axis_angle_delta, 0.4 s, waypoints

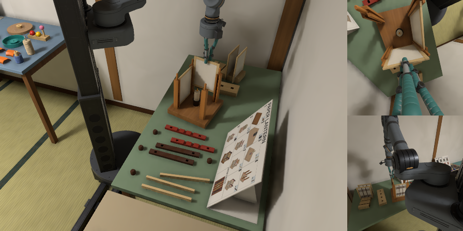R 492 -149 269, -1 0 -100, -96 27 1, 11. Base. Camera 46 -1245 999, 18 70 -69, 97 -24 0

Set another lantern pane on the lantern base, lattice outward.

position: 0.0 0.0 -5.4; rotation: -0.88 -0.47 -0.10 0.8; gripper: 0.0
base: 0.0 0.0 0.0
